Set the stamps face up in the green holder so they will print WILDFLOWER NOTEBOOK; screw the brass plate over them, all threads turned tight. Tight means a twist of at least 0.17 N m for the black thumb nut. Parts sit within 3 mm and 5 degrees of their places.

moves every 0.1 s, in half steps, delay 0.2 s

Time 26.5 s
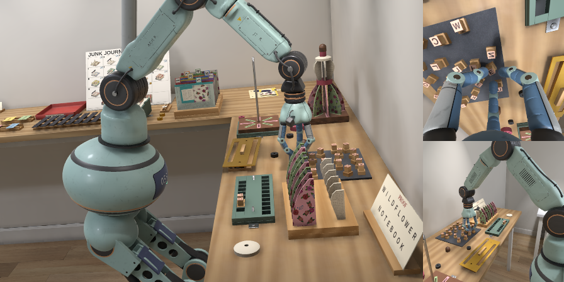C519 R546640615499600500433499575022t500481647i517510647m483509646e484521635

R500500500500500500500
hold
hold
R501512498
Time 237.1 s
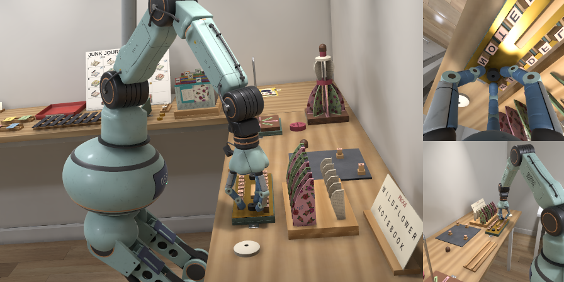C519 R506644544500600500600500503031t500475646i519511646m479512646e469528601

hold
hold
Rt500501500
hold
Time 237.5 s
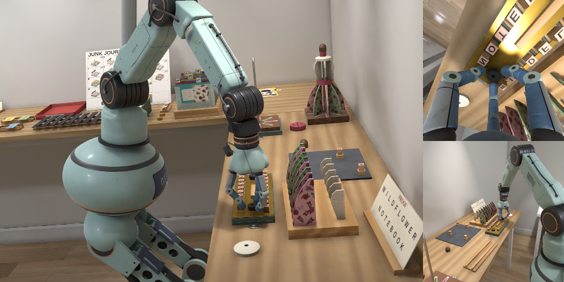C519 R506644544500600500600500503031t500476647i520512647m480512647e469528601

hold
R500492500
R500486500
R500486500
R498488499
hold
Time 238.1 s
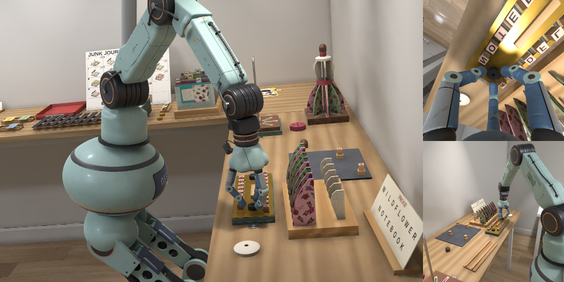C519 R505642544500600500600500503030t500477647i520512647m480511647e469527602

hold
hold
R500502500500460500500t500505500i496497500m505497500
R500502500500420500500
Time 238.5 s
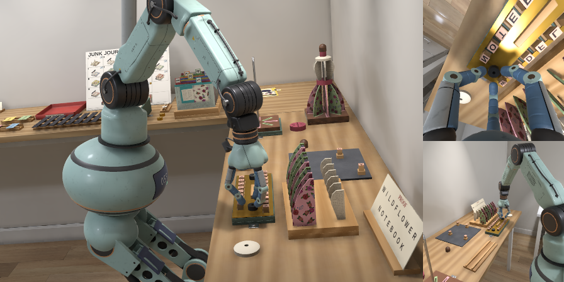C519 R505641544500600500600500503030t500477647i520512647m480511647e469526602

R500500500500406500500t500505500i496498500m505497500
R500500500500404500500t500505500i495498500m504498500
R500500500500404500500t500503499i495498498m505497498
R500500500500404500500t500511495i485491492m515491492
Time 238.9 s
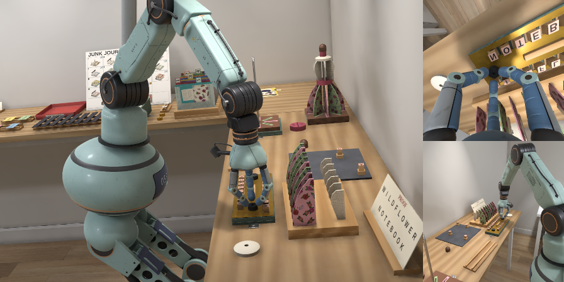C519 R505641544500600500584500555020t500482647i516509647m485509647e469526602

R500500500500404500500t500504499i495497498m505497498
R500500500500402500500t500508496i490494494m510494494
R500500500500402500500t500498502i502502502m498502502
R500502500500412500500t500496502i505503503m494504503
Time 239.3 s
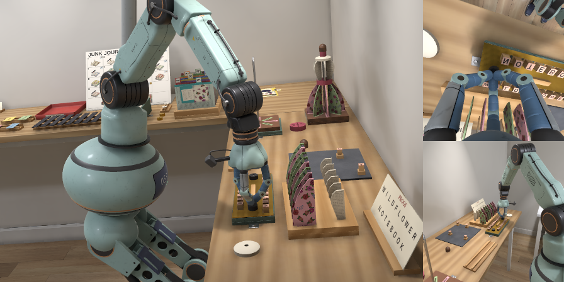C519 R505642544500600500526500597002t500489644i508504643m493503643e469526602

R499508502500446500500t500495503i506504504
R502514501500488500500
R502510501500544500500
R500510500500592500500
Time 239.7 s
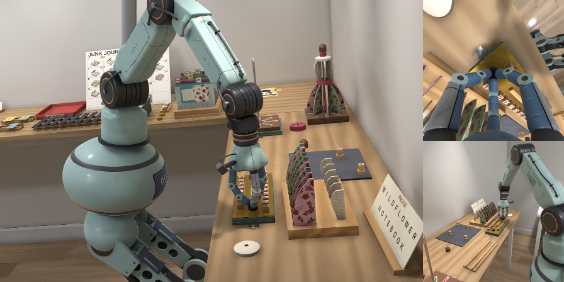C519 R505642544500600500476500597010t500486646i511506645m489506645e469527602

R500510500500616500500m497502502
R500510500500620500500i502503502m496502502
R501510498500622500500m496502503
R501510498500622500500i502503503m495502503
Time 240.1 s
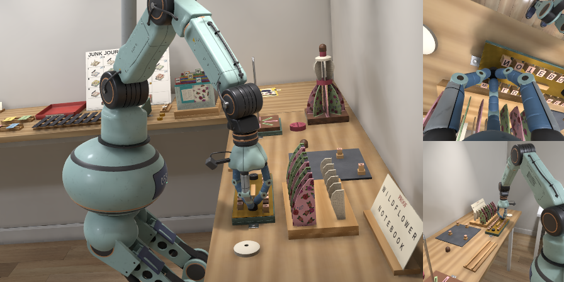C519 R505643544500600500539500592010t500486647i512506645m490506645e469527602

R501510498500620500500i502504503
R500510500502620501500i502504503m494502503
R501510498502622501500i503504503m493502503
R501510498500620500500i503505503
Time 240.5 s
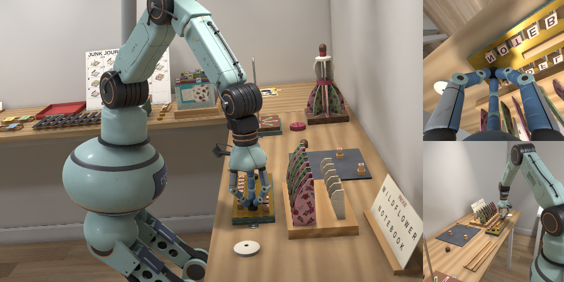C519 R505642544500600500596500528010t500485647i512506646m490507646e469527602

R500510497499620502500i504505503
R500510497502620501500m493503503
R498512499502618501500i504506503m493503503
R498512499500620500500m492503504
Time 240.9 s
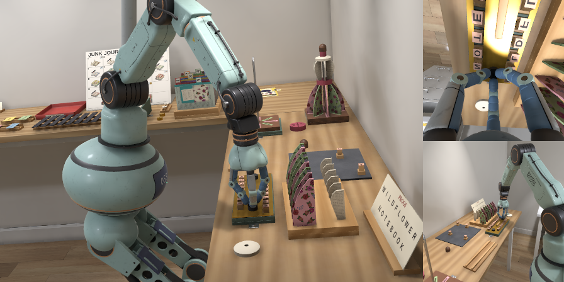C519 R505642544500600500583500444011t500485647i512506646m489506646e469527602

R498512499499620502500
R498512499502620501500i505507504m492504504
R498512499502620501500m491504504
R498512499502620501500i505508504
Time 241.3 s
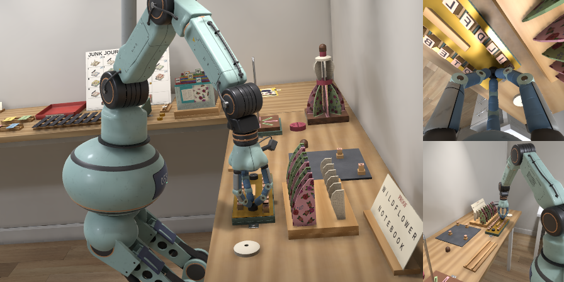C519 R505642544500600499510499400011t500485647i512506646m489506646e469527602

R498512499502622501500i506508504
R498512499502620501500m491504504
R497512500500622500500i507508504m491504504
R497512500500620500500
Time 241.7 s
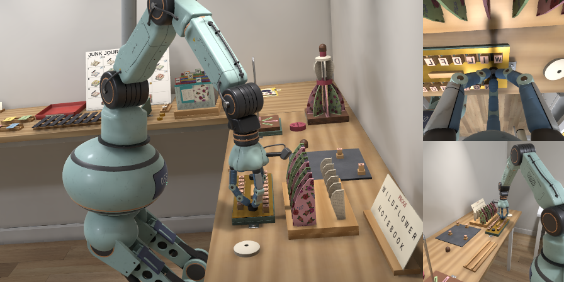C519 R506642544500600500430500429011t500485647i511506646m488507646e469527602

R497512500502620501500i508508504
R497512500502620501500i508508504m490504504
R497512500502620501500
R499512502500612500500i509509504
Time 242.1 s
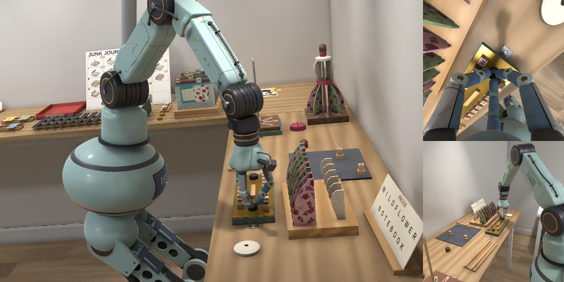C519 R506642544500600500400500508011t500485647i511507646m488507646e469527602

R497512503500572500500
hold
Ri510507504m490504504
Ri503501501
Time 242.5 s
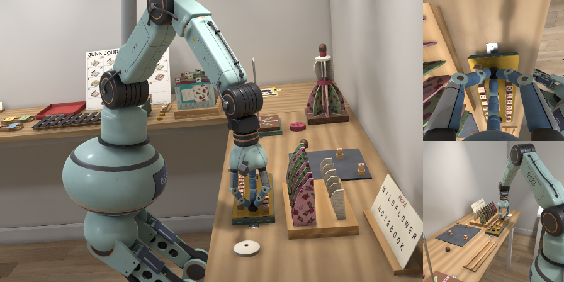C519 R505642544500600499424501565012t500485647i511508646m488507646e469527602

Ri496494498
R500504500i494493497m490507505
R500496500500494500500i495495497
R499496502500454500500
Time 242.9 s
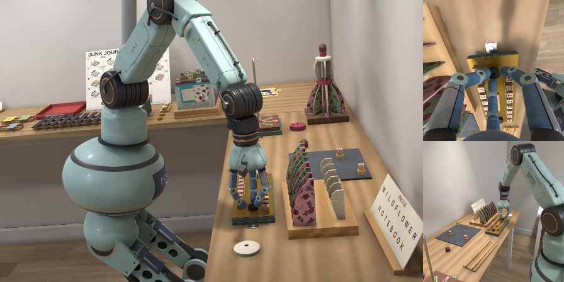C519 R505643544500600500425500566016t500485647i517511649m487505646e469527602

R500496500500410500500m504499498
R500498500500388500500m508496497
R500500500500382500500m509496496
R500500500500382500500
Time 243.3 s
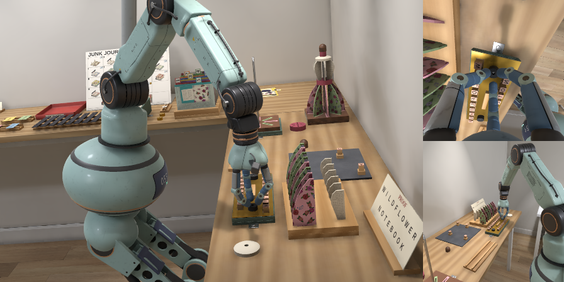C519 R505642544500600500407500538020t500485647i513508647m479512650e469526602

R500500500500382500500
R500500500500382500500
R500500500501382498500
R500500500501384498500
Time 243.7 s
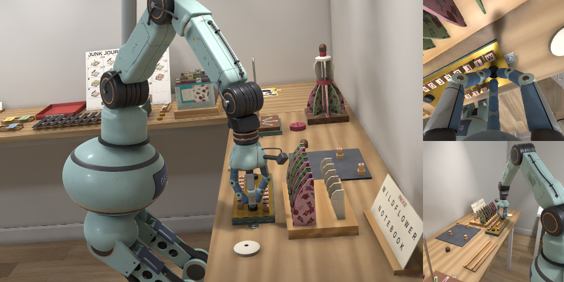C519 R505642544500600500412500453014t500485647i513508647m487508647e469526602

R498500499500382500500
R500500500498384499500
R500500500501384498500
R500500500500384500500
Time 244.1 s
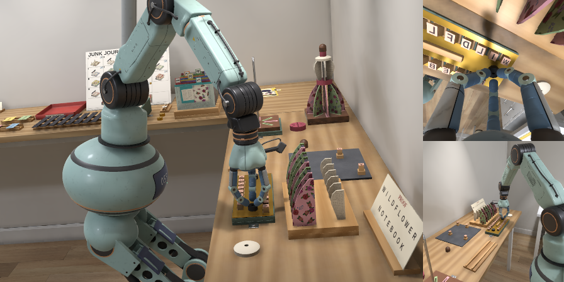C519 R505642544500600500481500402014t500485647i513508647m487508647e469526602

R500502500500382500500
R500500500500380500500
R500500500500382500500
R500500500500384500500
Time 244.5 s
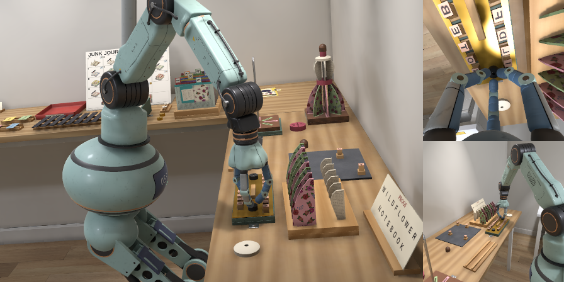C519 R505642544500600500571500430014t500485647i513508647m487508647e469526602

R500500500500382500500
R500500500500382500500
R500500500500382500500
R500500500500382500500
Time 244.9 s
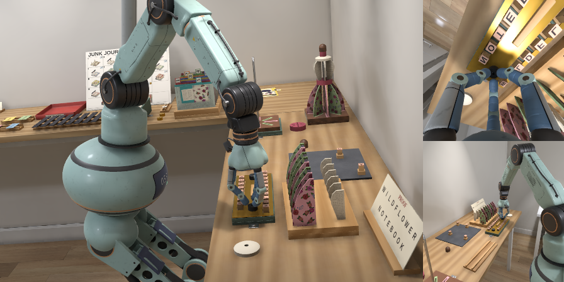C519 R505642544500600500600500510014t500485647i513508647m487508647e469526602

R500500500500382500500
R500500500501382498500
R500500500501384498500
R500500500498382499500
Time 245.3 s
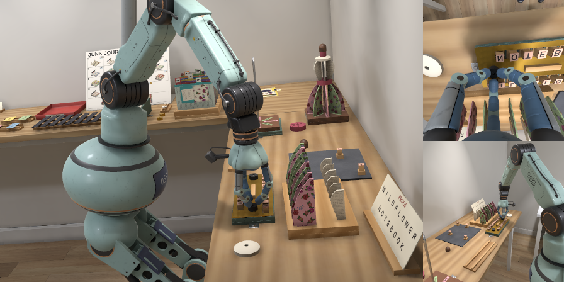C519 R505642544500600500556500583014t500485647i513508647m487508647e469526602

R500500500498390499500
R500500500500430500500
R500500500500476500500
hold
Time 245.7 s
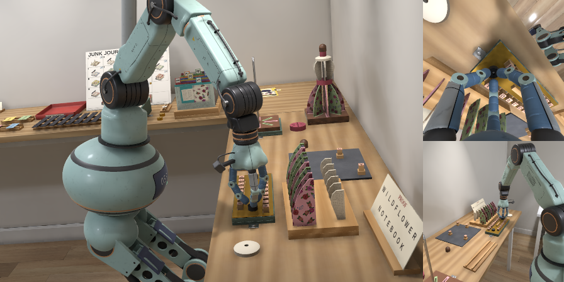C519 R505642544500600500479500598014t500485647i513508647m487508647e469526602

R500500500500500500500
R500502500
R500508500
R500514500500508500500
R500512500500548500500
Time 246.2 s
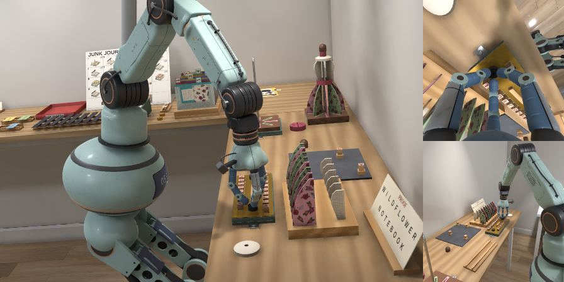C519 R505642544500600500474500597014t500485647i513508647m487508647e469526602

R500508500500592500500
R500508500500616500500
R500508500502620501500i499500501m499499501
R500508500502620501500i498500501
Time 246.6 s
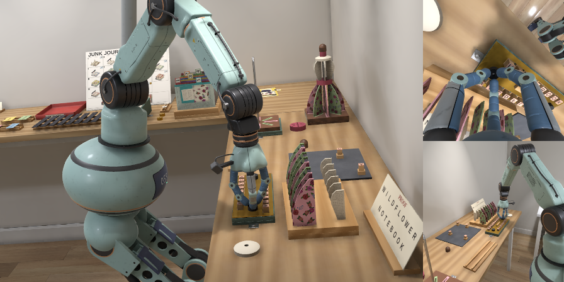C519 R505643544500600500508500600014t500485647i514507646m488508646e469527601

R498508499502622501500m499498501
R498508499502620501500i498501500
R500508500500620503500
R500508500499618502500m499498501
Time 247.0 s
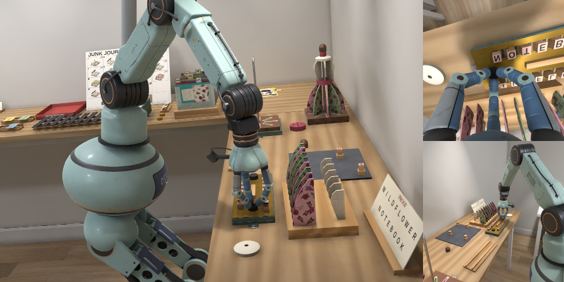C519 R505643544500600500582500557013t500485647i513507647m488508646e469527601

R498508499500618500500
R498508499500620500500
R498508499502618501500i498502500
R499508502502620501500m498499501
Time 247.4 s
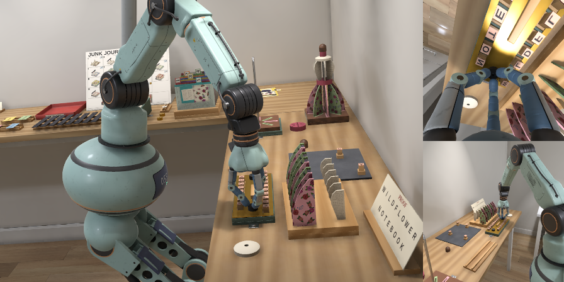C519 R505643544500600499596499473013t500485647i513507647m488507647e469527602

R499508502502622501500
R499508502502620501500
R499508502500618500500
R499510502500618500500m497499501
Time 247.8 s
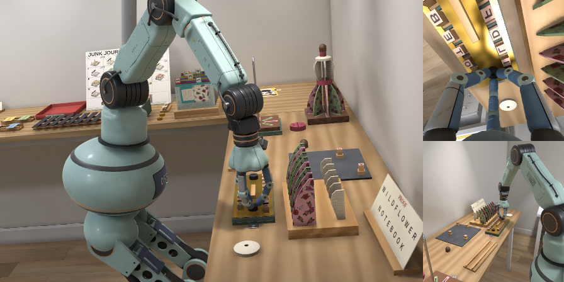C519 R505643544500600500541500409013t500485647i512508647m488507647e469527602

R499508502501620498500
R500508500501622498500
R500508500502620501500
R502508501502618501500m497499501
